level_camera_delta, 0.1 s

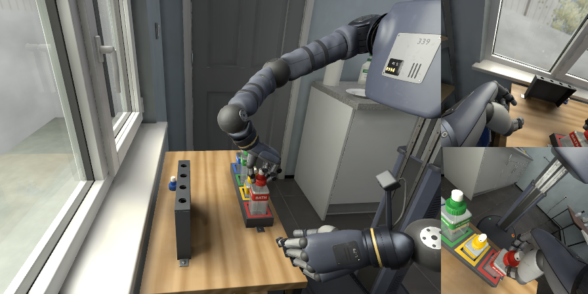R 134 405 629, 0 100 0, 97 0 24, 27, tips 15 23 124, 24 65 125, 6 66 125, -10 43 56, -22 42 51. L 152 378 374, -36 57 74, 90 0 44, 16, tips 15 -25 124, 15 -69 125, 6 -43 74, -10 -40 66, -22 -39 60. Camera 556, 2 44 90, 100 -3 0

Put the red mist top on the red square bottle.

R500502500500500500485t502520495i498491497m500491496r500500500l500500500 L500500500500500500499t500500500i500501500m500500500r500500500l501500499
